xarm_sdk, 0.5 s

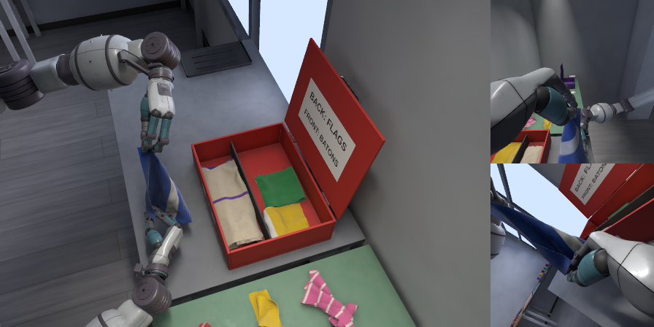R 790 32 158, -28 96 -3, 96 28 1, 0, tips 19 49 154, 31 63 155, 5 63 154. L 829 56 433, -48 -42 -77, -24 91 -34, 0, tips 21 -52 151, 30 -69 154, 6 -70 152. Base. Camera 838 -705 1254, 20 59 -78, 95 -32 0
right.set_servo_cartesian([790.1, 32.5, 157.8, 155.7, -87.9, 130.4])
right.set_gripper_position(0)
right.move_thumb(19.2, 48.7, 153.8)
right.move_index(30.8, 62.9, 155.0)
right.move_middle(5.0, 62.9, 154.2)
left.set_servo_cartesian([828.6, 56.5, 433.5, -156.3, -32.4, -178.4])
left.set_gripper_position(0)
left.move_thumb(21.1, -51.5, 150.9)
left.move_index(29.5, -68.7, 153.7)
left.move_middle(5.6, -69.7, 152.4)
base.move(0.0, 0.0, 0.0)

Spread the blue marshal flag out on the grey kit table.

right.set_servo_cartesian([794.6, 15.5, 163.3, 175.4, -82.9, 109.9])
right.move_thumb(23.0, 67.4, 147.6)
right.move_index(29.5, 50.5, 149.8)
right.move_middle(5.8, 58.4, 152.0)
left.set_servo_cartesian([824.1, 60.4, 425.1, -156.3, -32.4, -176.5])
left.move_thumb(23.3, -59.1, 148.1)
left.move_index(29.5, -61.3, 151.0)
left.move_middle(5.7, -69.5, 152.3)
base.move(-0.1, 0.0, 0.0)
